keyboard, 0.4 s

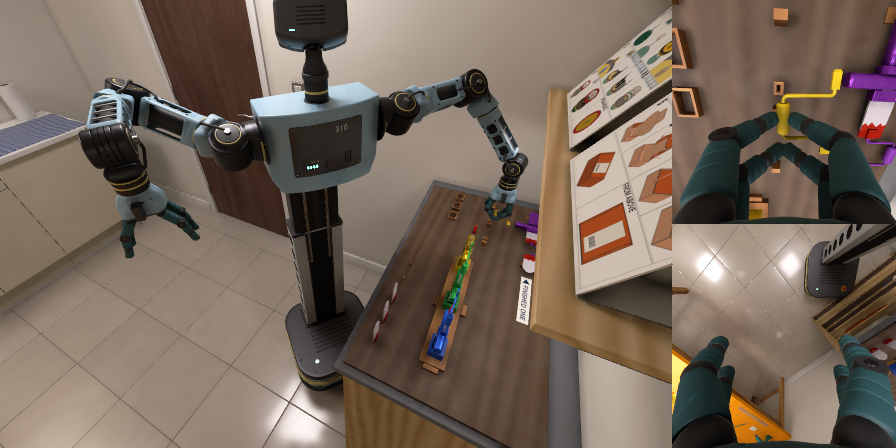R -395 455 485, 0 100 0, 93 0 37, 112, tips 19 -66 131, 19 66 131, -19 66 131, -19 -66 131. L 590 779 914, 1 100 1, 90 -1 -44, 7, tips 19 11 130, 19 -12 131, -19 -5 128, -19 5 127. Base. Camera 1725, -2 66 75, 100 3 0

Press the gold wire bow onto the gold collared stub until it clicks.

R> a1 w1 L> a63 f4 s3 e25 x7
